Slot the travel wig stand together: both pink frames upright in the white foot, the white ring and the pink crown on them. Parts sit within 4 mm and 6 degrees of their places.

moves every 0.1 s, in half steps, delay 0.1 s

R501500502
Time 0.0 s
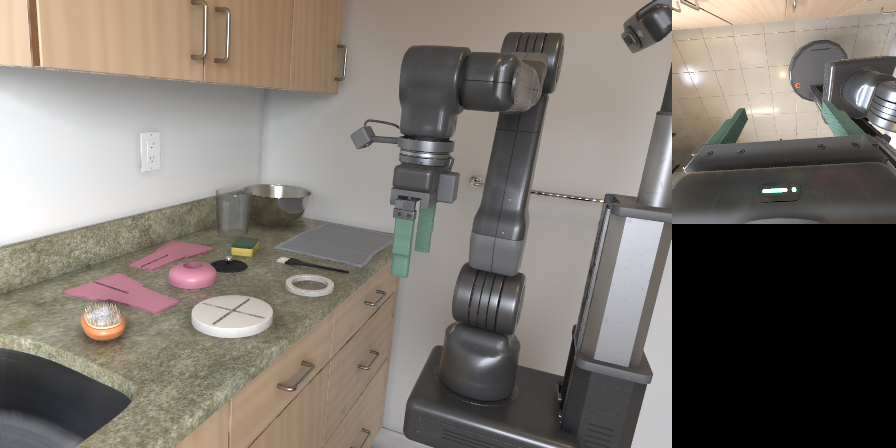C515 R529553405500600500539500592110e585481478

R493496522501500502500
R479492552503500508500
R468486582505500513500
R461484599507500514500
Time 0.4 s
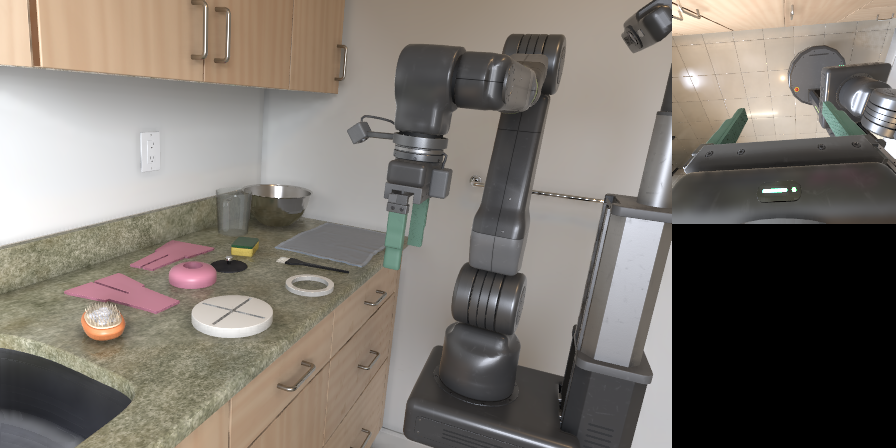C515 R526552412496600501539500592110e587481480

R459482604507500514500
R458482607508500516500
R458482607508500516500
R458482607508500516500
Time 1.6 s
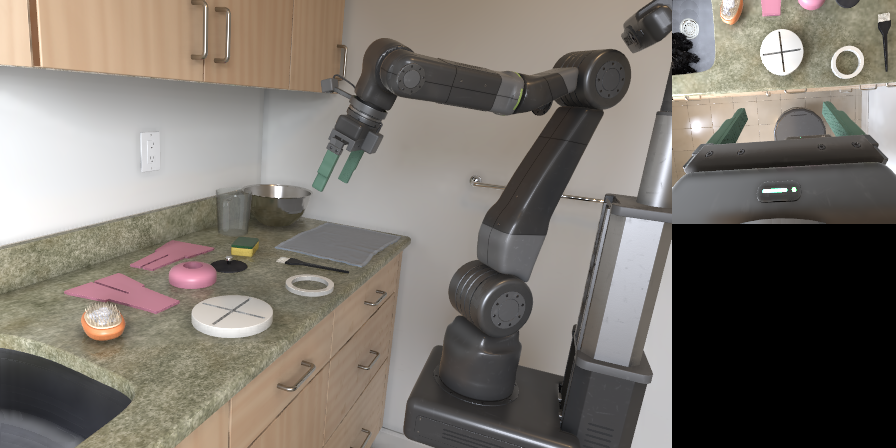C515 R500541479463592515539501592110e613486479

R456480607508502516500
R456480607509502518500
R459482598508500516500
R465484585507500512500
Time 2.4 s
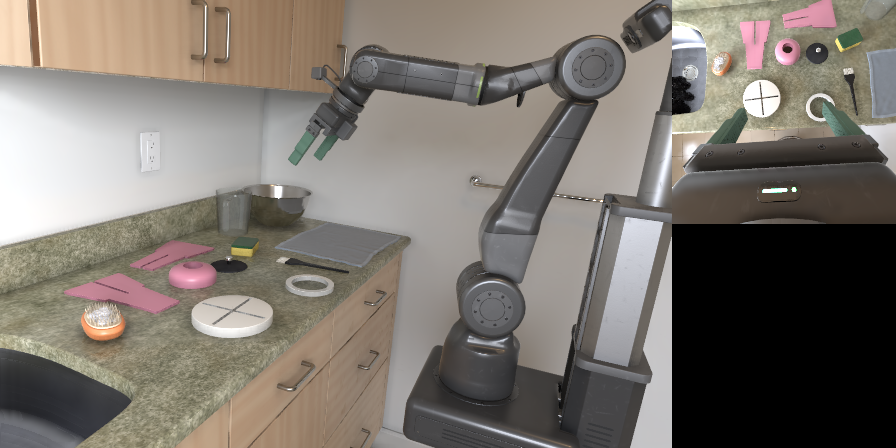C515 R488535511449583522539500592110e603483465

hold
hold
B502500499
B511501495
B526503487
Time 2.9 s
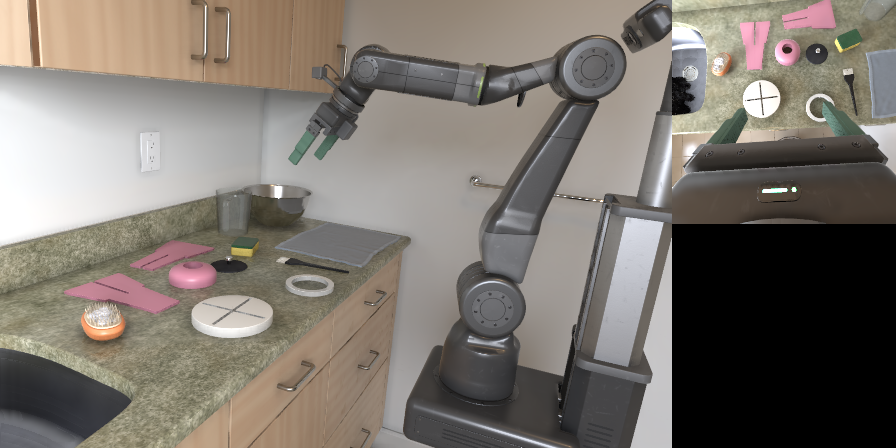C515 R488535511449583522540500592110e603483465

B541505480
B549506476
B550506475
B543505478
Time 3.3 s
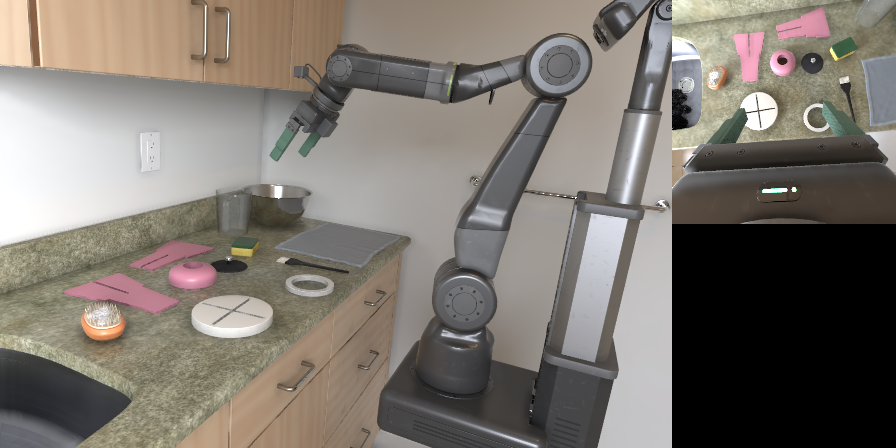C515 R475535521450583524544500590110e588483469

B530504485
B513502494
R507496497
hold
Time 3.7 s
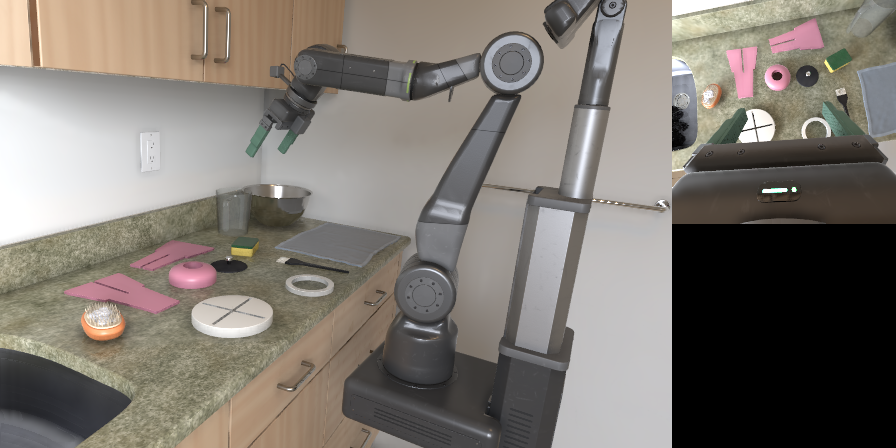C515 R464536530452583527548500588110e576483473

hold
hold
hold
hold
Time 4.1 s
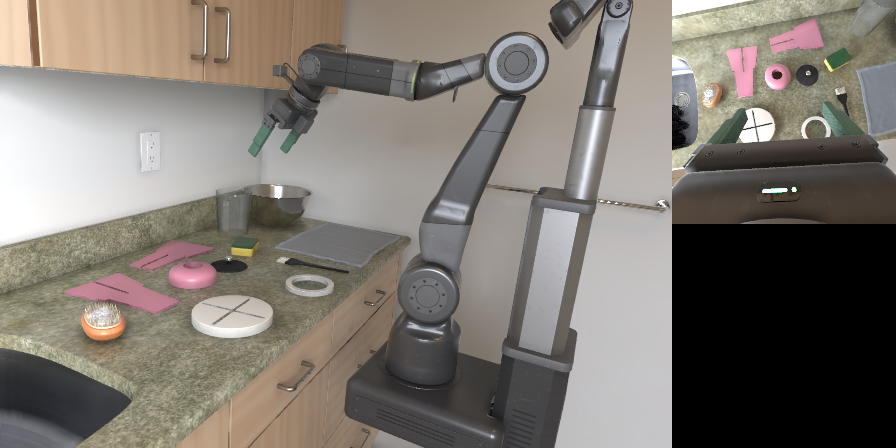C515 R466535530451583527548500588110e577483473

hold
R485514511503492492500
R469530524506482484500
R449550538509472476500
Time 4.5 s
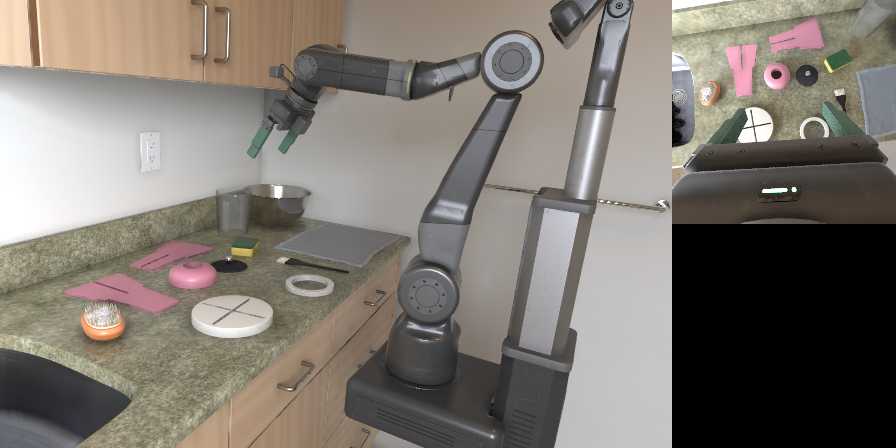C515 R463538532454585525543496590110e571482474

R440558546511464472500
R435564553512460470500
R433566554513460467500
R433566554513460467500
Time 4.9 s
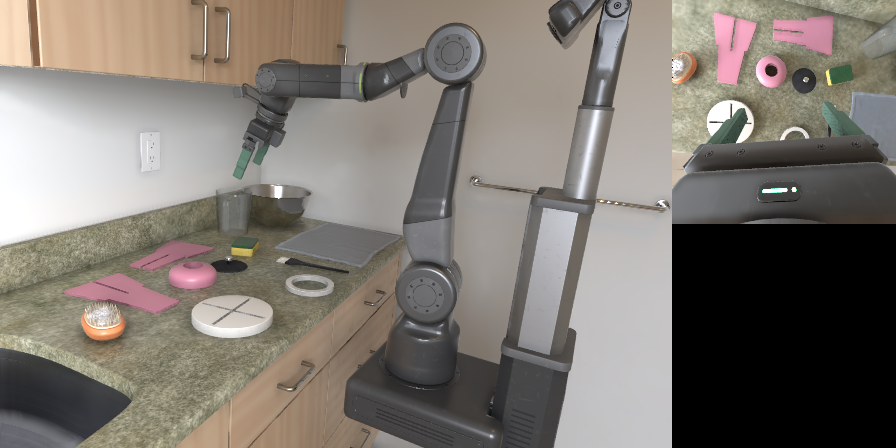C515 R449551543468592522513481597110e546481483

R433566554513458467500
R435564555513458467500
R435564555513460467500
R435562555516460468500
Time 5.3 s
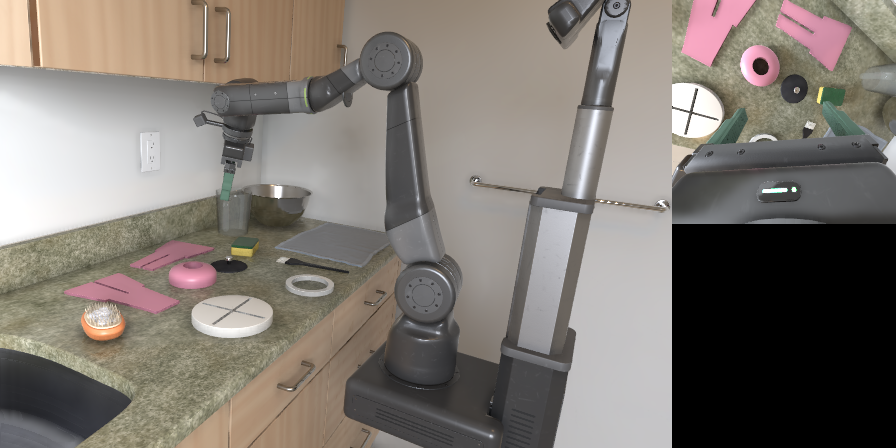C515 R437564553482596523482474595110e526485491

R434562556514458469500
R434562556513458467500
R435562558513460467500
R435560555514460469500
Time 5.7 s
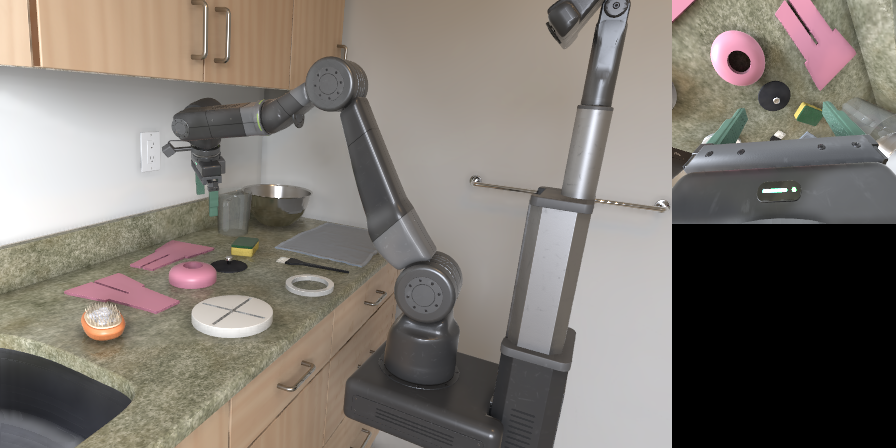C515 R420579567500595530444475579110e496501502

R436560557514458469500
R435560558514458469500
R433560559514460469500
R433560559516460468500
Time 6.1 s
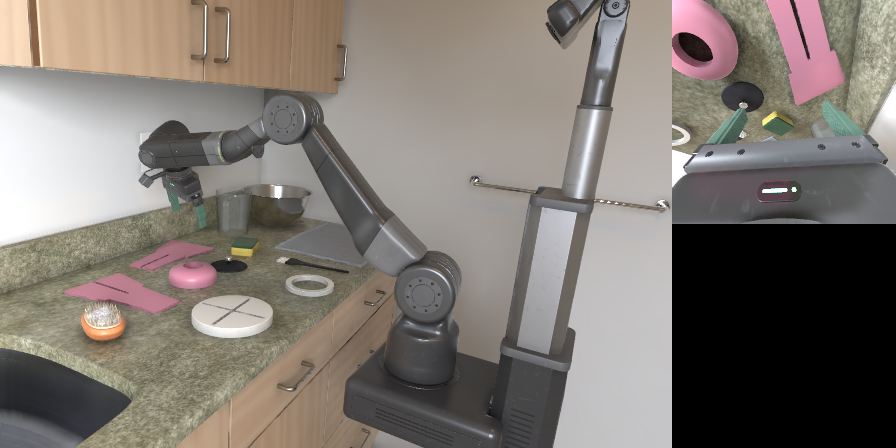C515 R406592579512591541419485556110e476520510

R434560556514460469500
R445564548512466474500
R460566537508474480500
R481566520506486490500
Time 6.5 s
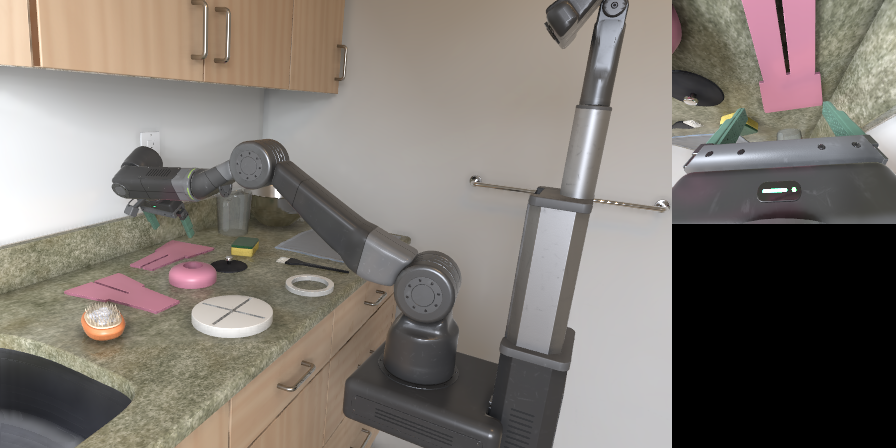C515 R394606590518584551406500534110e462544514

R494562507
R502536499
R502512499500500500500
hold
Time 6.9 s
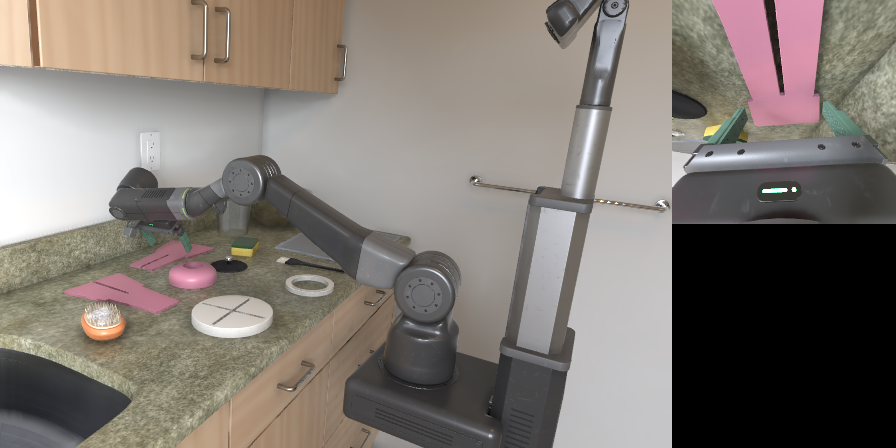C515 R393615590518583553405500532110e460549515

hold
R504498498
hold
R504504498
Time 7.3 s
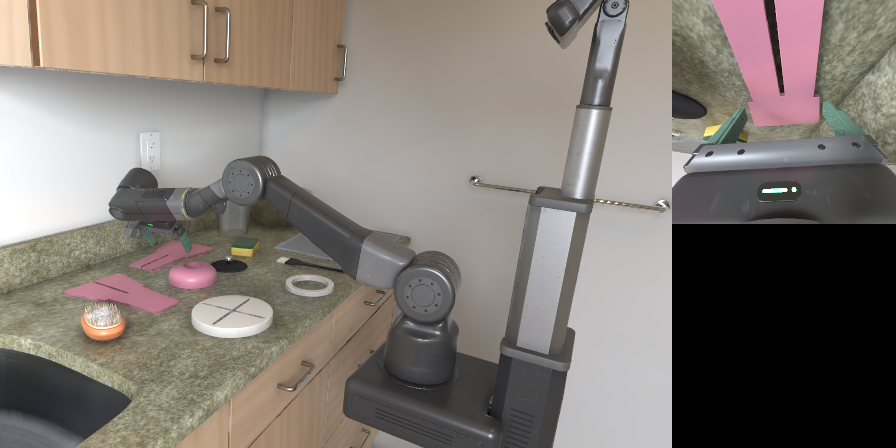C515 R393615590518583553405501532110e460549515

R503514496
R503520496
R502522499
R502516499
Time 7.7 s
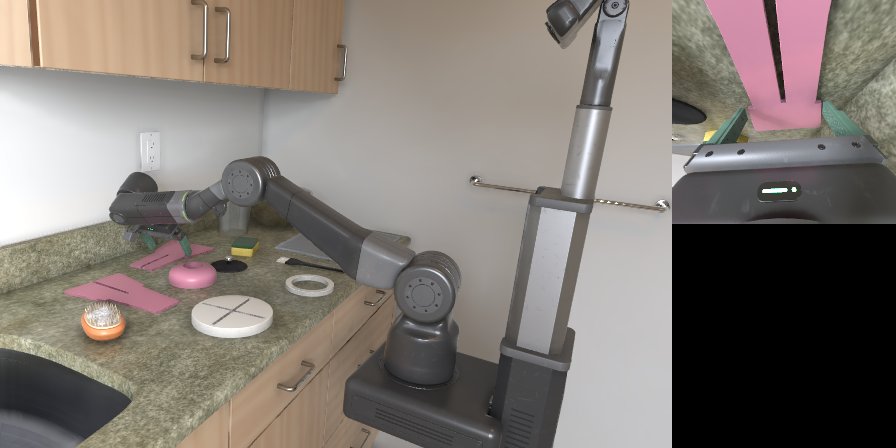C515 R393618590518583553405501532110e460549515

hold
hold
hold
R503498501499500503471
hold
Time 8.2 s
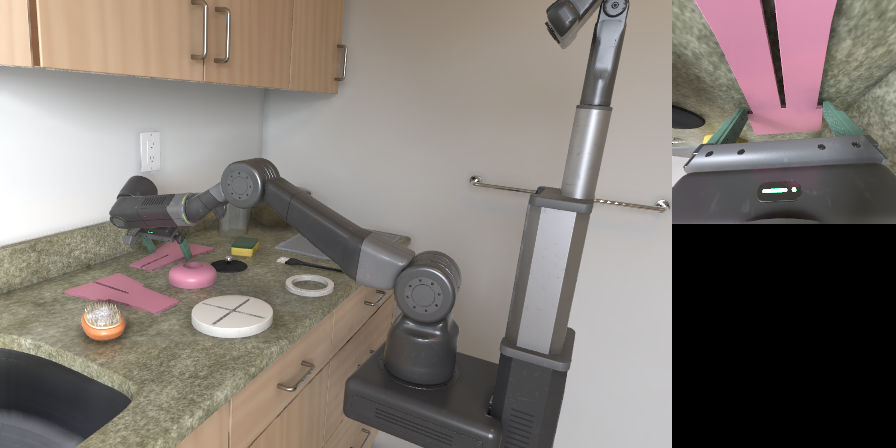C515 R393620590518583553405501532110e460550515

R502498499500500500500
hold
hold
hold
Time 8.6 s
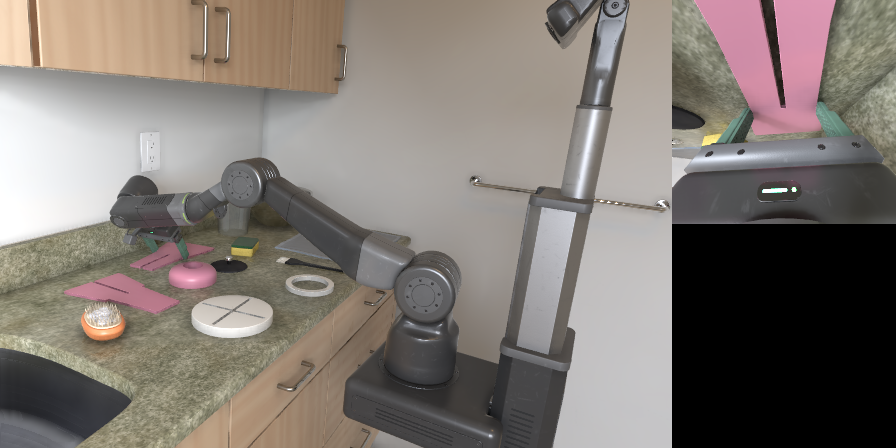C515 R393620590518583553405500532091e460550515

hold
hold
hold
R504498500
R506498499
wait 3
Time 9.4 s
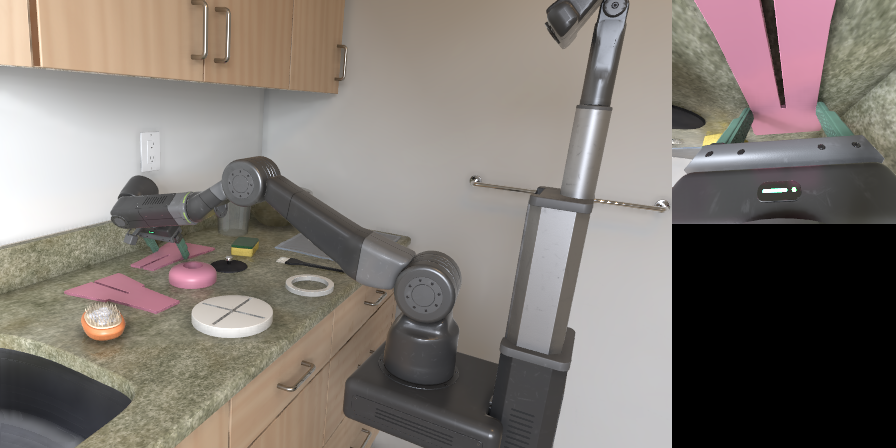C515 R393620590518583553405500532091e460549515

R504464498
R506430495498500501500
R518410474491498504500
R534416451480498505500
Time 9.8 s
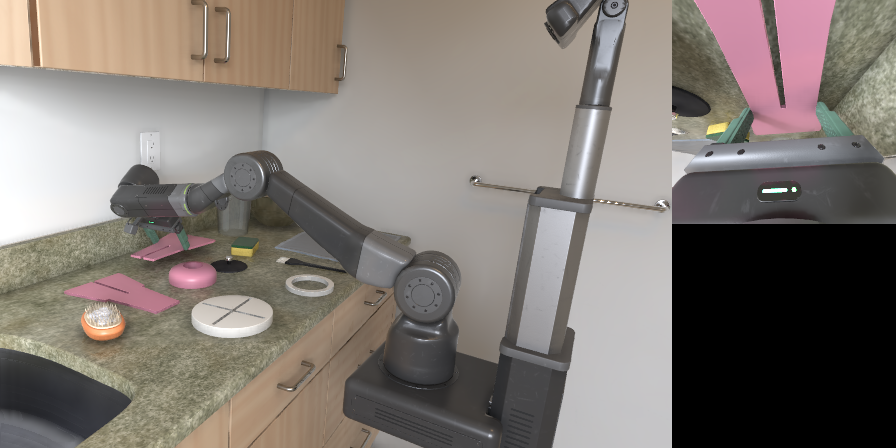C515 R394611589517584552405500532091e462546515

R546424429471498509500
R554438419465500510500
R561446413463500511500
R564452412459500511500
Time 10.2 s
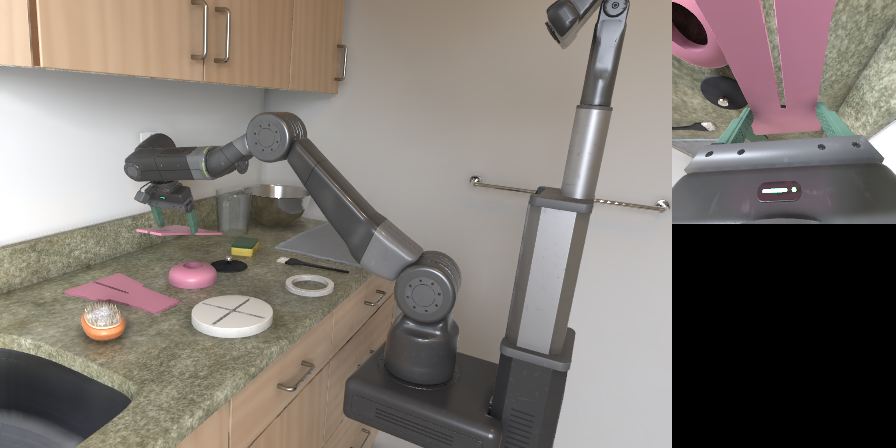C515 R403596574511594533405500531091e473524510

R565454409458500514500
R567456408456500514500
R568458406456500514500
R568462406454500515500
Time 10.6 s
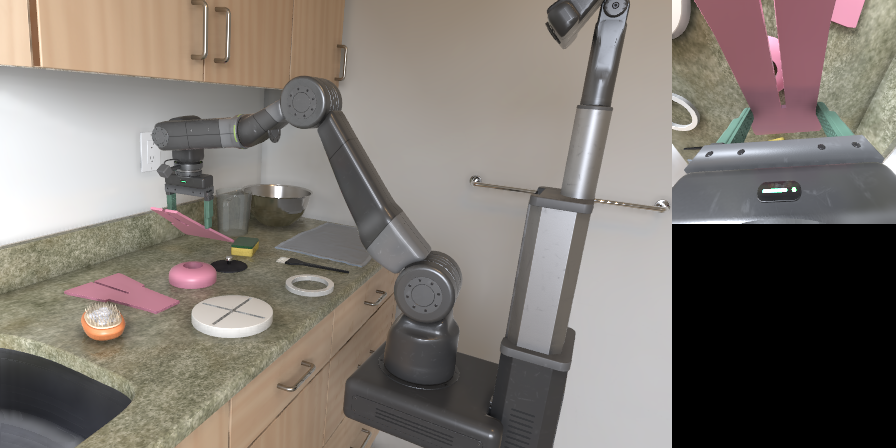C515 R417587555501600503405500530091e490506505

R568466406455500517500
R570468405453502518500
R569472403450502517500
R569474403450500515500
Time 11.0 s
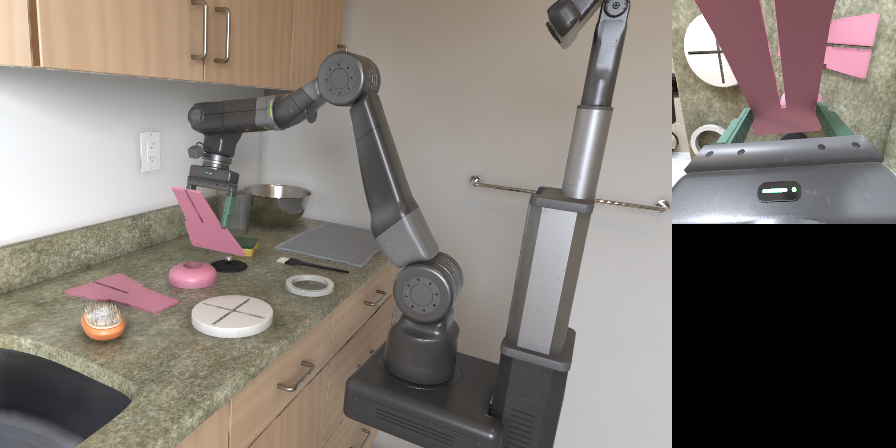C515 R433580532486593466405497532091e512492500

R569476403450500515500
R571476402451502514500
R573478403451504514500
R570482405451502514500
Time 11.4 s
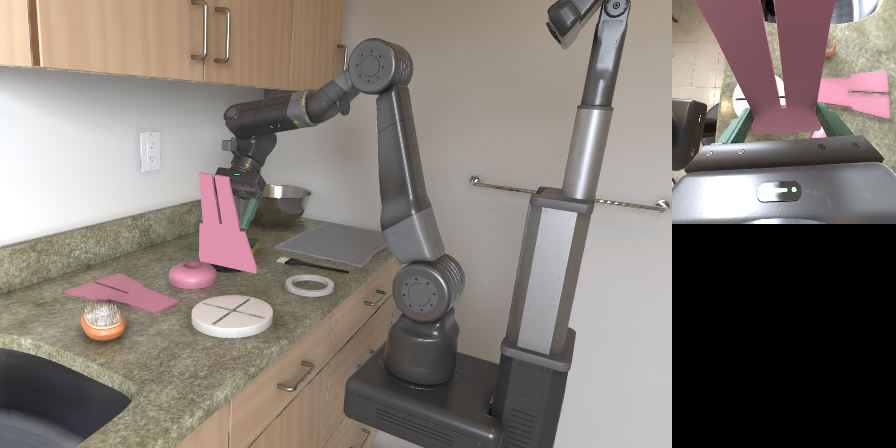C515 R446576514477577440406498533091e522487498

R556502418459502511500
R541526432469502508500
R519546451482500504500
R503554470
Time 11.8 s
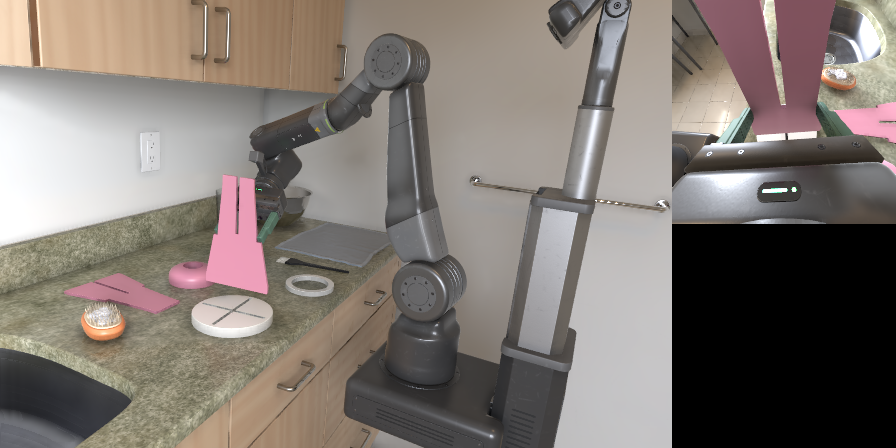C515 R456578498471556423406500535091e529485496

R497538488
hold
R502500499
hold
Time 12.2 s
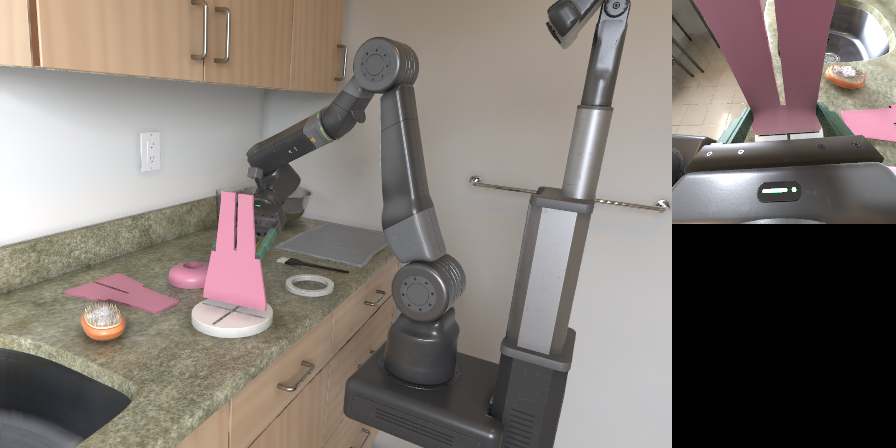C515 R456585496471556422406500535091e525486498

R502498499
hold
R500502500
R499512498
R497518499
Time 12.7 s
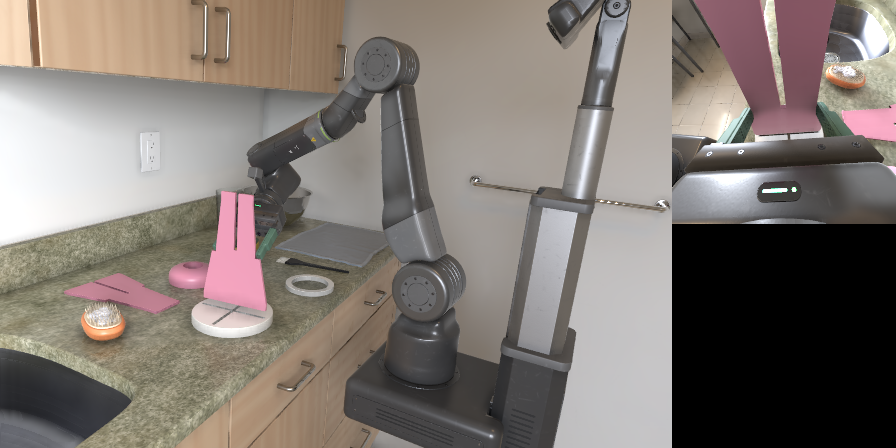C515 R456585496471556422406500535091e525487498

R500518500
R502514499
R502514499
R502514499
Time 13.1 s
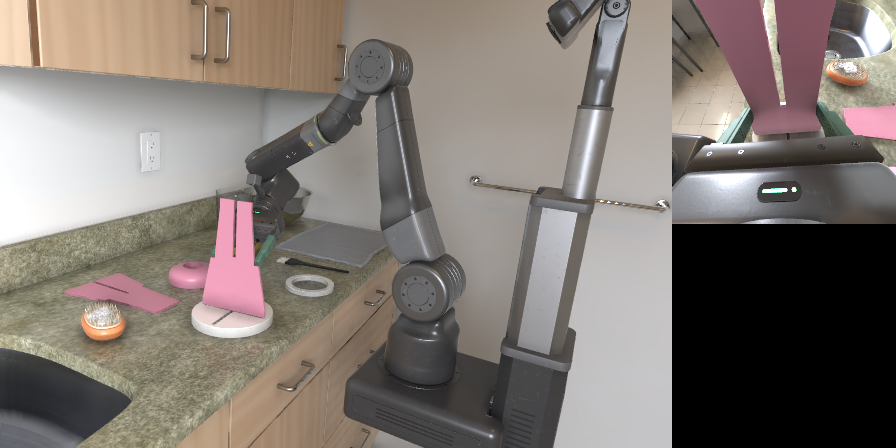C515 R455589496471555422406500535091e521488500

R502518499
R502514499
R502506499
R502500499
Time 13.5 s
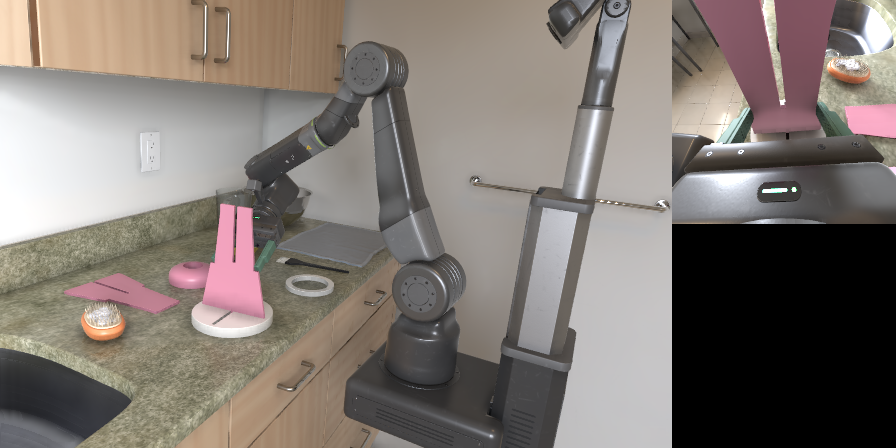C515 R455591496471555422406500535091e520489501

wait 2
R501500497502500499519
hold
R502500499
hold
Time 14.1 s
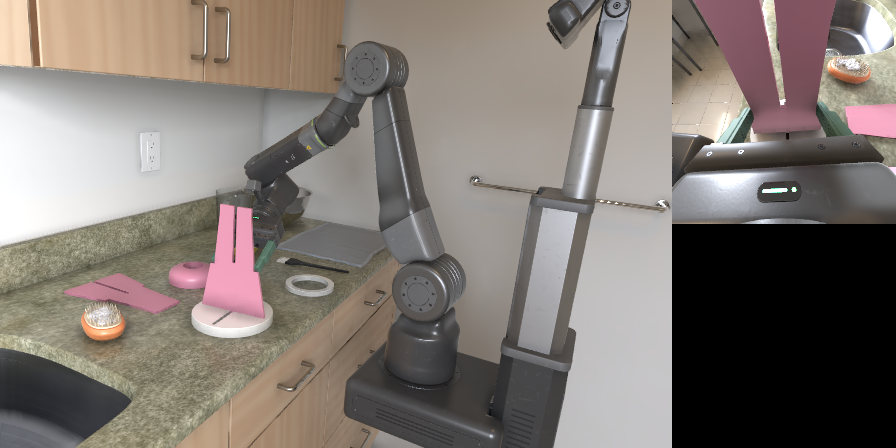C515 R455591496471556422406500535091e520488501

hold
hold
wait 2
R509484520
R517466541
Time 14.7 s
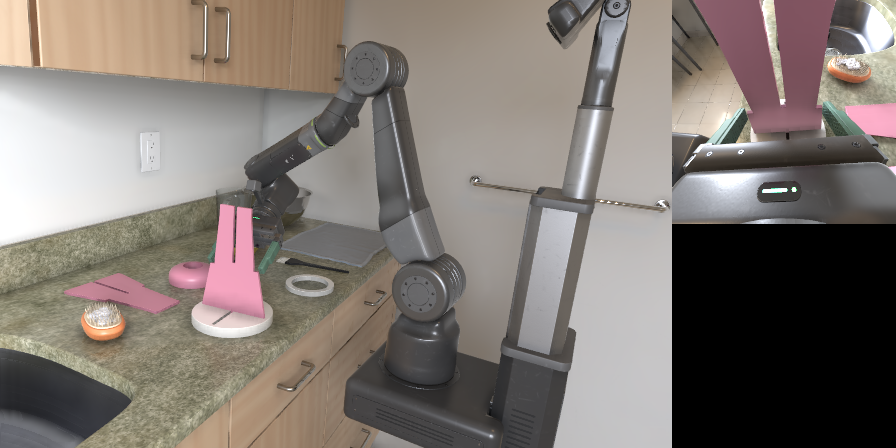C515 R455592496471556422406500535110e520488501

R520452552
R519444549
R514424533
R507402514
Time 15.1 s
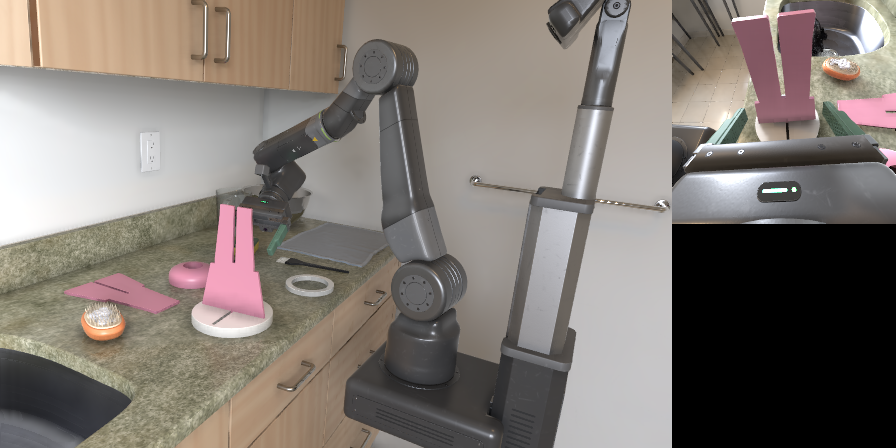C515 R459581506471556422406500535110e528486500

R504390503
R502392499
R501406497498500501500
R501424497
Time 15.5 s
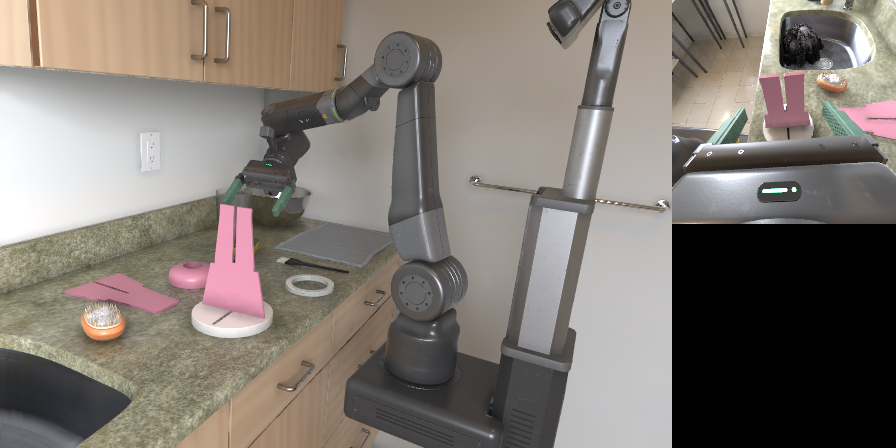C515 R460561508471556422406500535110e535483494

R501456497
R500484500
hold
R500500500
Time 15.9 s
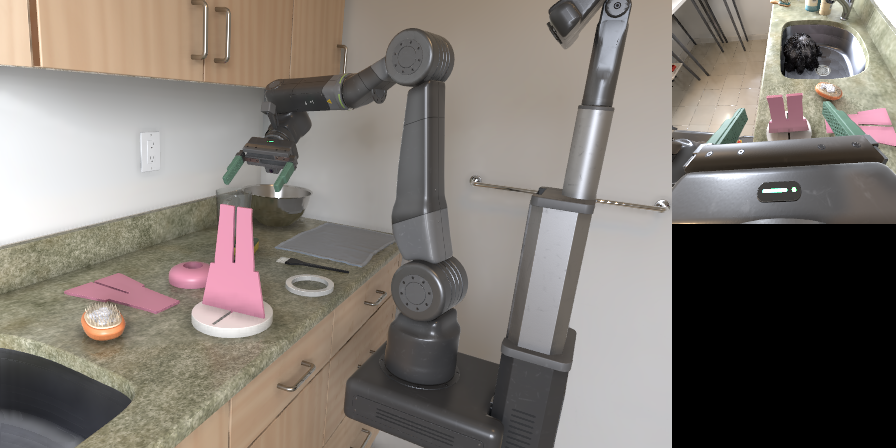C515 R460550507471556422406500535110e539482492

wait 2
R501500497
R499500498
R499500498
hold
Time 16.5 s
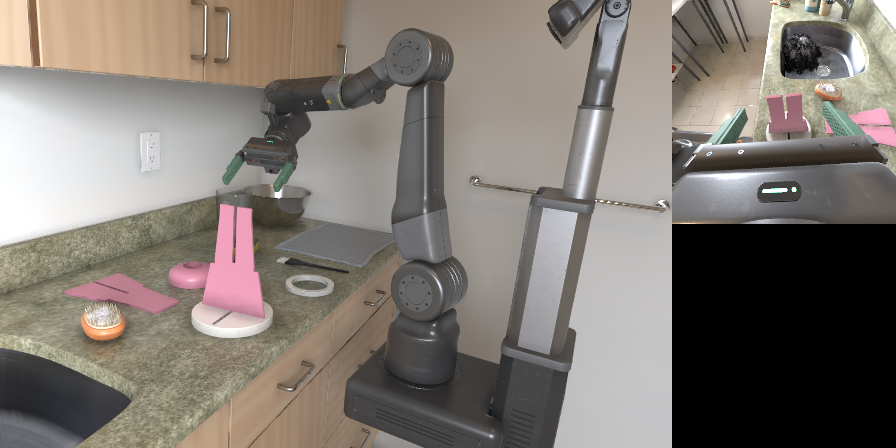C515 R459551507471555422406500535110e539483492

hold
R502498499
R502490499e502490499
R502474499e502474499
R502458499e502460499
R502448499e504456498
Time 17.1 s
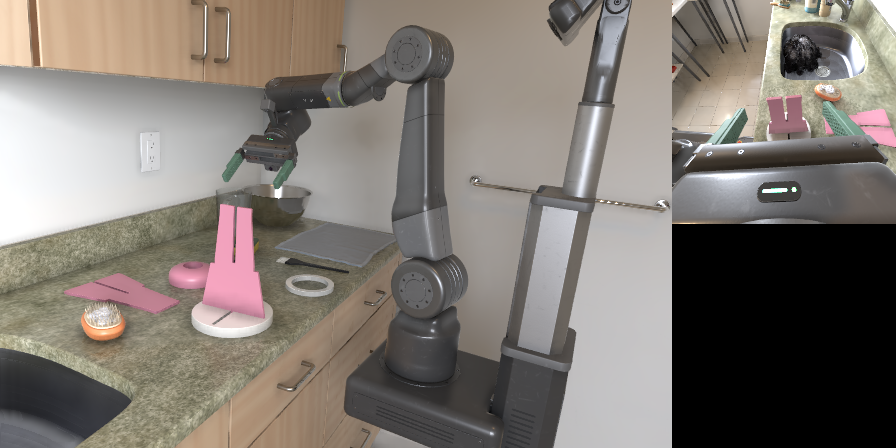C515 R459548507471555422406500535110e539480492

R501448497e503456496
R499454498e502458499
R500462500e498458501
R502476499e497462504
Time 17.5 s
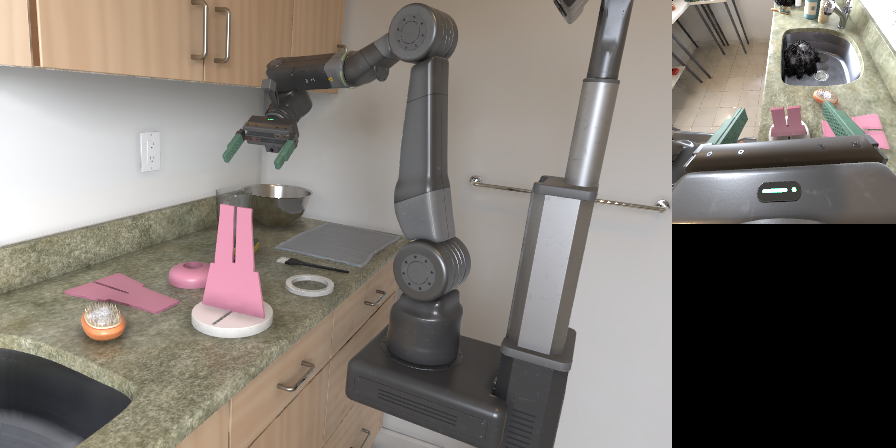C515 R459537507471555422406500535110e539471491

R502490499
hold
hold
hold
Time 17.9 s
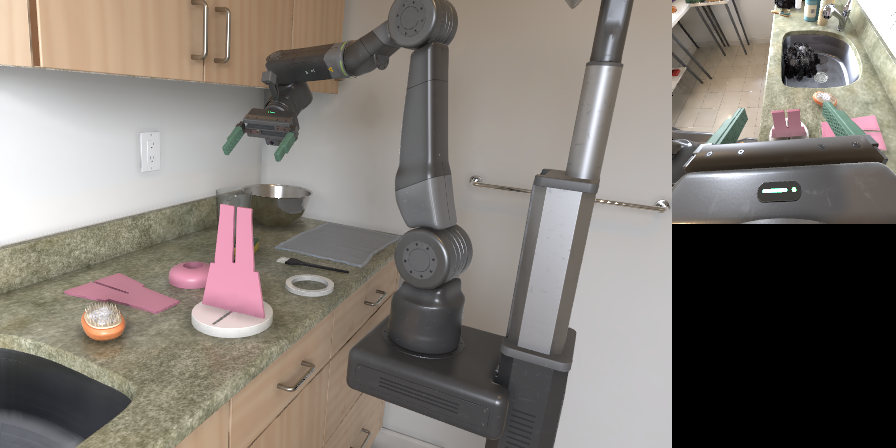C515 R459535507471555422406500535110e538466492

hold
B499502499
B498509496
B496520492
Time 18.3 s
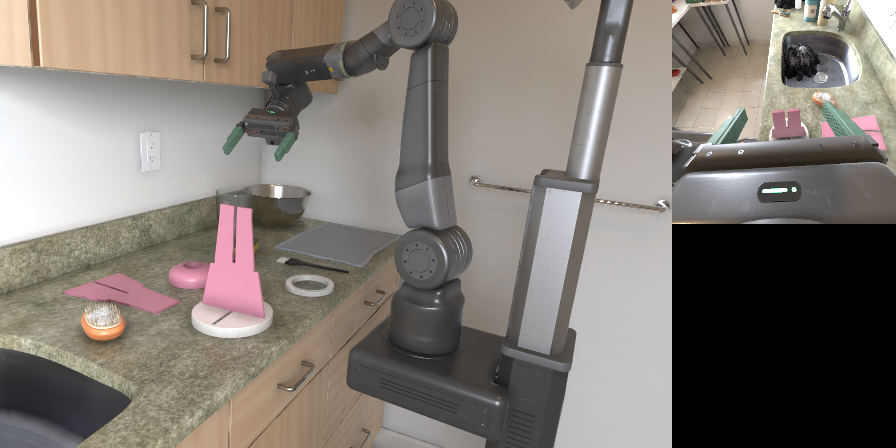C515 R460534507471555422406500535110e538466491

B494532487
B492542483
B491551480
B490558477
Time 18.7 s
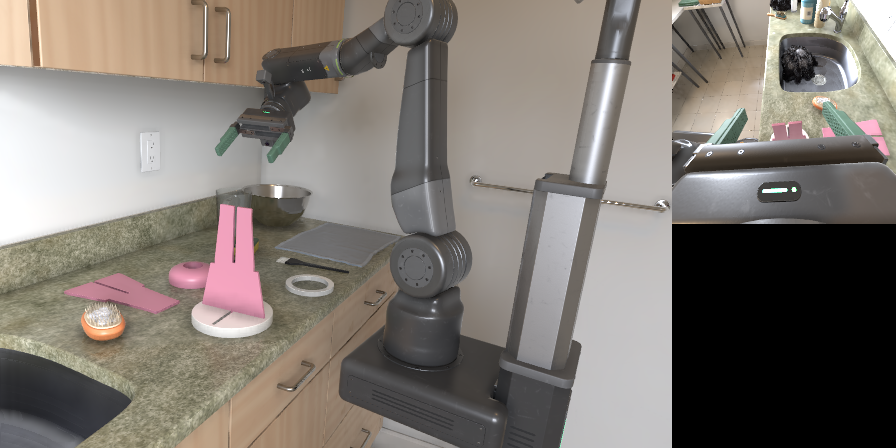C515 R456534496467555423408500540110e534466476

B489563475
B488565473
B488566473
B489566473
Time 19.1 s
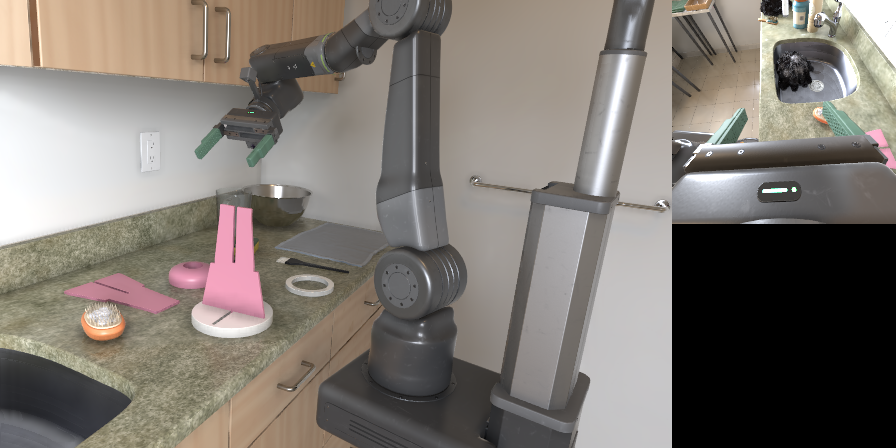C515 R450534480462555426411500546110e527466458

B489563474
B490558476
B491551479
B492543483
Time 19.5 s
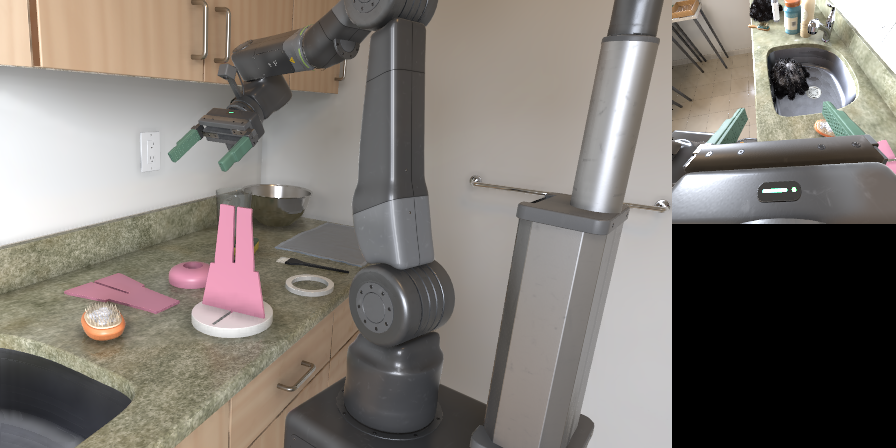C515 R441534463457556429415500552110e517466436

B494533487
B496522491
B498511495
hold
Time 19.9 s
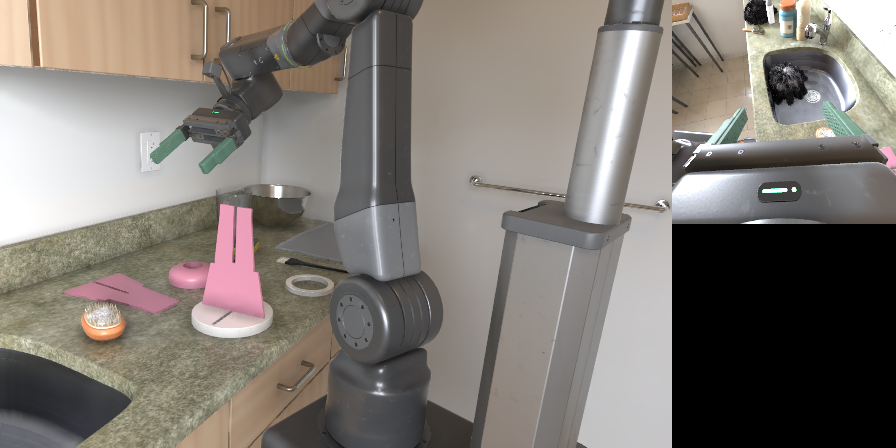C515 R437534456454556431417500555110e511466423

hold
hold
hold
hold
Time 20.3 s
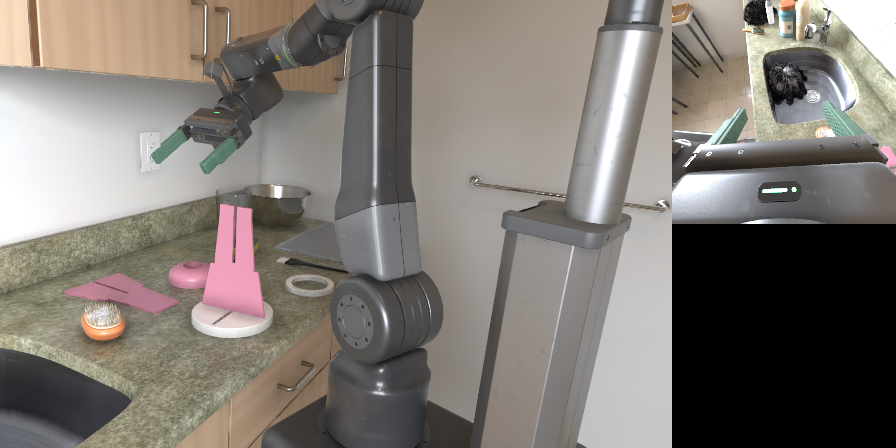C515 R437534456454555431417500555110e511466423

hold
hold
R495502504496510495500
R488506510491520489500
R480510516485530484500
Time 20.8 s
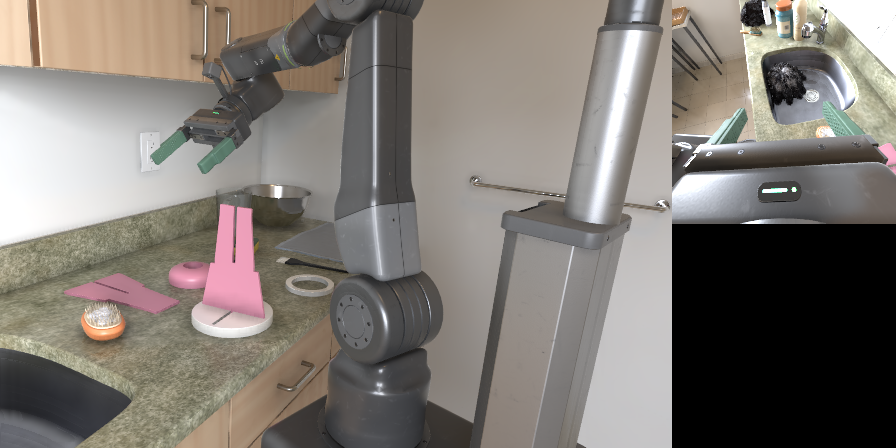C515 R436535457452555432419503559110e511466423

R473514521482538481500
R472516522480544478500
R472516522478546476500
R470516524477544478500
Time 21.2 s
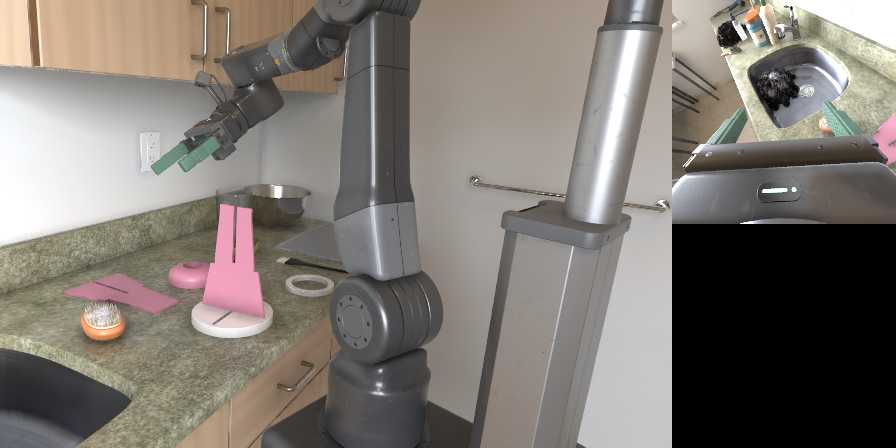C515 R431538461442554439441524577110e510467424

R472518525478544479500
R473518524478544479500
R473516524477544480500
R473518524474544480500
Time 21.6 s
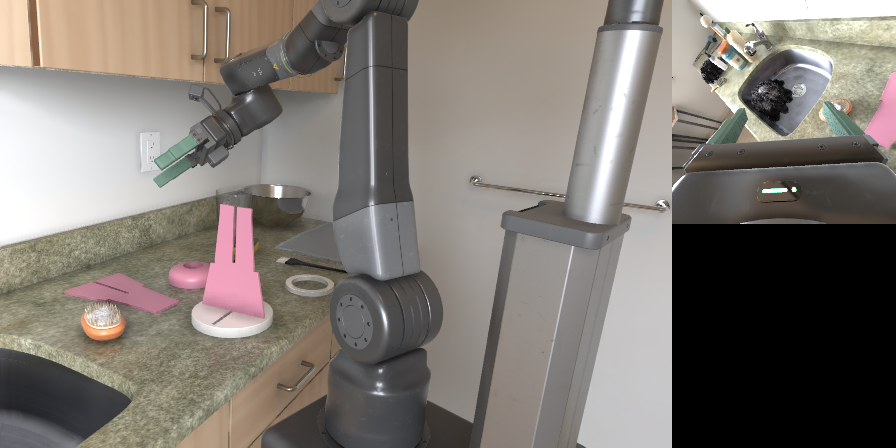C515 R424542468432555452478547585110e509467425

R473518524474544480500
R473518524475544482500
R476518524475544482500
R476520524472544481500
